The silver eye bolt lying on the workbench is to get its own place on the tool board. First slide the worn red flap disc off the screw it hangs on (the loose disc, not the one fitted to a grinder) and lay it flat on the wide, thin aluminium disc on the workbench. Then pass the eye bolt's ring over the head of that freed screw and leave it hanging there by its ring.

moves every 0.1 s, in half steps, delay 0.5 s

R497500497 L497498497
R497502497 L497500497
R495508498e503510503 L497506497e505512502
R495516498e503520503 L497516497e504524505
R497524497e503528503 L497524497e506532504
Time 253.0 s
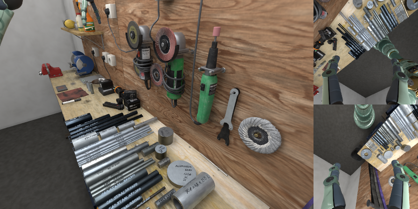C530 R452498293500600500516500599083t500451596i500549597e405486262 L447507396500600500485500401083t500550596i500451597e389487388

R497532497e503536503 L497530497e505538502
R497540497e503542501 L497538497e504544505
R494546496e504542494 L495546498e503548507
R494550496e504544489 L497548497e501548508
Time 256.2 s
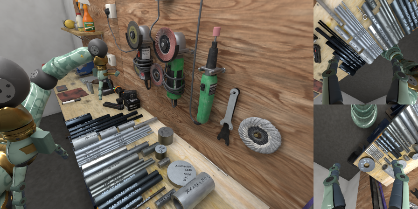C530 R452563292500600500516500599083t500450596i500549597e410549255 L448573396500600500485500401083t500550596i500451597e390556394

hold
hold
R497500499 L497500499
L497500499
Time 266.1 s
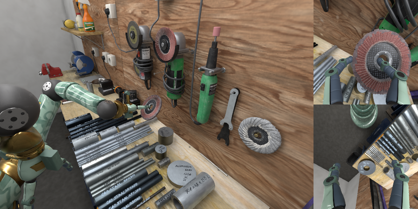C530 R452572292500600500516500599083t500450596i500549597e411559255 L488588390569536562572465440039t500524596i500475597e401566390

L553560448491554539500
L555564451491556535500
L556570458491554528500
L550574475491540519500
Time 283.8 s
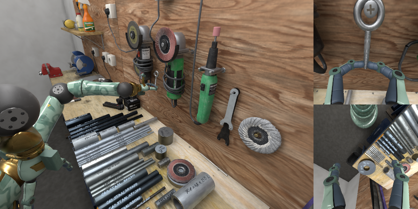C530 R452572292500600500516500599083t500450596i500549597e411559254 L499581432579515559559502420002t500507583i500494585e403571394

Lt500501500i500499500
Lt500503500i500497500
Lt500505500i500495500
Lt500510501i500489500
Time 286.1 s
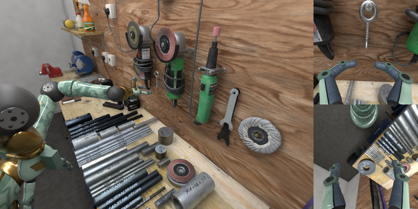C530 R452572292500600500516500599083t500450596i500549597e411559254 L489582425579515559559502420026t500518585i500482585e391570396

L484496489
hold
hold
hold
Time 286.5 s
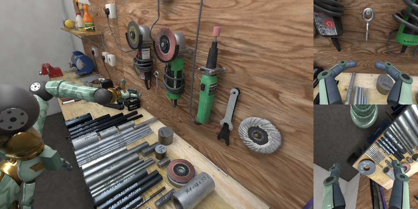C530 R452572292500600500516500599083t500450596i500549597e411559255 L478581417579515559559502420026t500518585i500482585e380570397

hold
hold
L498498496
hold
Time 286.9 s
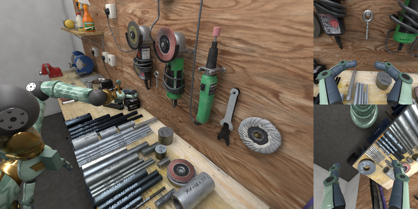C530 R452572292500600500516500599083t500450596i500549597e411559255 L475581415579515559559502420026t500518585i500482585e377570396

hold
hold
L497496499
hold
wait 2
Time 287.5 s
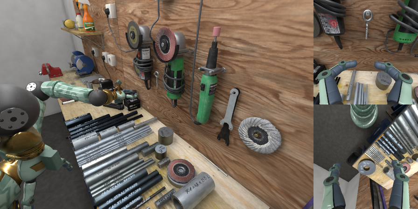C530 R452572292500600500516500599083t500450596i500549597e411559255 L475581415579515559559502420026t500518585i500482585e378570396

hold
hold
hold
hold
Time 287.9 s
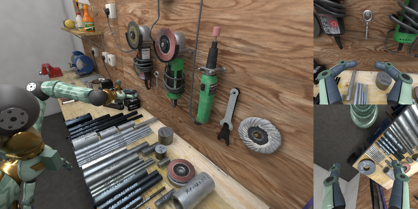C530 R452572292500600500516500599083t500450596i500549597e411559255 L475581415579515559559502420026t500518585i500482585e378570396

hold
hold
hold
hold
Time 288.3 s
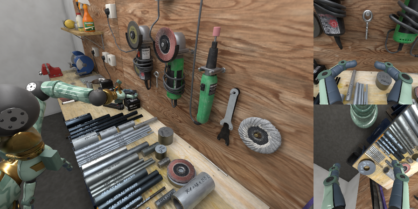C530 R452572292500600500516500599083t500450596i500549597e411559255 L475581415579515559559502420026t500518585i500482585e378570396

done
